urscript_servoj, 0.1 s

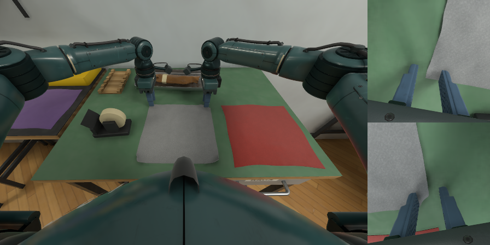R joints 92 18 -99 68 98 -86 -42, 546 -96 844, -7 -1 -100, 100 1 -7, 30. L joints 93 24 -100 70 98 -85 -45, 554 140 843, -6 0 -100, -100 0 6, 31. Torso joints 302. Base. Head 0 50. Camera 106 0 1226, 64 0 -77, 0 -100 0
servoj([1.6094, 0.3184, -1.7279, 1.1856, 1.7064, -1.5006, -0.7278]) # right
rq_move(185) # right
servoj([1.6233, 0.4187, -1.7524, 1.2138, 1.7172, -1.4774, -0.7920]) # left
rq_move(183) # left
set_torso([0.302])
set_base([0.000, 0.000, 0.0000])
set_head([0.0009, 0.8719])

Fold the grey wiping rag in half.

servoj([1.5990, 0.3170, -1.7287, 1.1767, 1.7061, -1.5007, -0.7352]) # right
servoj([1.6147, 0.4146, -1.7526, 1.2045, 1.7165, -1.4756, -0.7975]) # left
set_head([0.0029, 0.8717])
